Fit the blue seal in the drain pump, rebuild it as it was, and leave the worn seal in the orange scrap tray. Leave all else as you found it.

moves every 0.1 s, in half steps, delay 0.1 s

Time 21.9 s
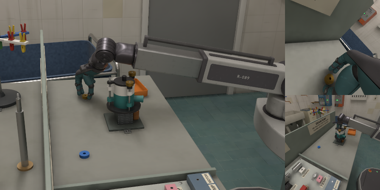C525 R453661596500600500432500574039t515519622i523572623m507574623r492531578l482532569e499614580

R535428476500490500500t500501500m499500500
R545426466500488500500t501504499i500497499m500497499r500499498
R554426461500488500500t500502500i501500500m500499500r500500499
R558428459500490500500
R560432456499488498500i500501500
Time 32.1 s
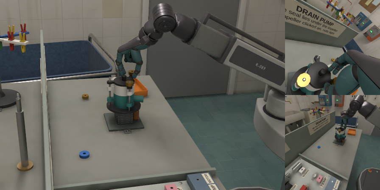C525 R494624559500600500414500551030t515525622i523570623m506570623r491532578l482532570e541584555

R552500549
R541500500t496506499
R501500447t499502500
R460500424
R446502452t501500500
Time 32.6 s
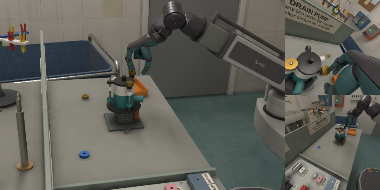C525 R502623564500600500414500551031t514525622i523573623m506570623r491532578l482532570e548585560

R457502501
R496500555
R534498579
R550500550t497501500
R539502501t495505499
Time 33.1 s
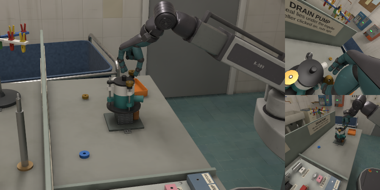C525 R497623567500600500414500551034t519520623i523570623m506570623r491532578l482532570e544584562

R501500447
R462500423
R446500452t501500500
R455502502t501500500
R494500556
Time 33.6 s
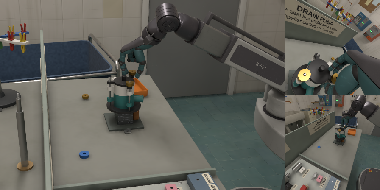C525 R496623558500600500414500551030t515525622i523570623m506571623r491532578l482532570e543584554

R533500578
R538500548t496501500
R518500504t495506499
R496500472t499502500
R484500467
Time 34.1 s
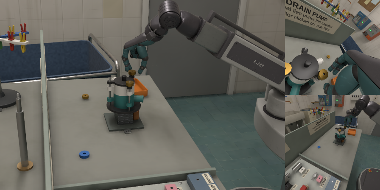C525 R500623568500600500414500551030t515525622i523570623m506570623r491532578l482532570e547584563

R487500480t501500500
R494500494
hold
Rt500502500i500499500m500498500
Rt500505500i500496500m500495500
Rt500505500i500496500
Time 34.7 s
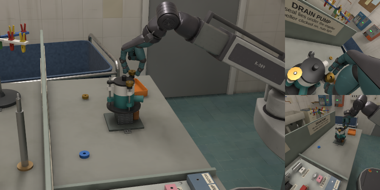C525 R498623563500600500414500551028t515526622i523569623m506569623r491532578l482532570e545584559

Rt500505500i500495500m500495500
Rt500500499i500495500m500495500
Ri500495500m500495500
Ri500495499m500500499
Ri500495499m500501500
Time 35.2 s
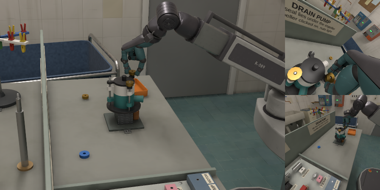C525 R498623563500600500414500551021t515527622i524563623m506563623r491532578l482532570e545584559

Rt501508499i500498500m500496499r500499499
Rt501513497i499496499m500492498r500499496l501499497
R498500501500498500500t501510498i499498500m500494499l501499496
R498498501500484500500t501510497i499496499m500494498r500499496l502499496
R498496501500466500500t501512496i499495499m499493497r500499496l502499496
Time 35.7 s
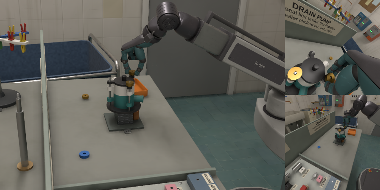C525 R498623563500600500413500549018t515529622i524562623m507563624r492531576l483531567e545584559

R499496503500436500500i499494499r500499496l501499496
R499498503500416500500t501513496i499493499m499492497r500499496l501499496
R499498503498438501500t501514495i499493498m500491496r500499496l501500497
Rt501517494i499492498m500490496r500499496l501500497
Rr500499496l500500498
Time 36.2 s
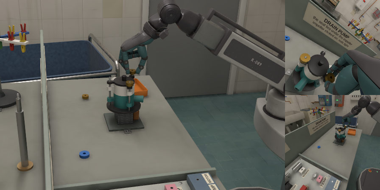C525 R498623563500600500400500499017t515529622i524561623m506562623r492529571l484530561e547584571

R498500501500500500500t500512497i499495499m499493497r500499496l500500498
Rr500499496
R496498502t500511497r500500496l500501499
R497484504t501511497i499496499m500494498l500501499
R497470504t501510497r500500497
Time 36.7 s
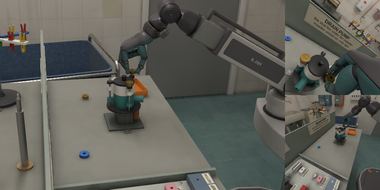C525 R498622563500600500400500499018t515529622i523561623m506562623r492528566l483530558e547584571

R492472514i500497499r500500497
R482486526500502500500t500509497
R469508540500504500500
R458530553500504500500
R451550565500504500500m500495498
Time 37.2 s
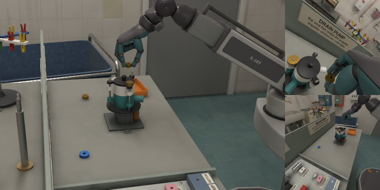C525 R493619569500600500400500501018t515529622i524561622m506562623r492528565l483531557e543580575

R449564569500504500500t500510497m500494497
R449570569500504500500t501511497i499496499m500493497
R451572568500506500500t501512496i499495499
R451574565
R452576563501504502500
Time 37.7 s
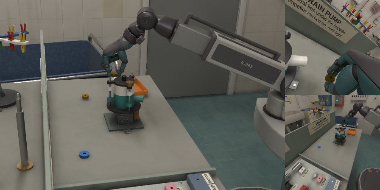C525 R480637587501600499400501505018t515529622i524561622m506562623r492528564l483531557e532593589

R453578564501506502500
R456576561
R460572552500504500500
R469562540502504499500
R481548524503504501500
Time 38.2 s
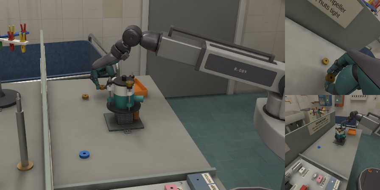C525 R468657603501600499400501508017t515529622i524561623m506562623r492528564l483531557e521610601

R491532512501502502500t500508498i499496499m500494498
R497518504t500503499i500499499m500498499r500500499
R498506501t500499500i500501500m500501500r500500501
R500502500r499500500
Rt500499500i500501500m500501500r500500499
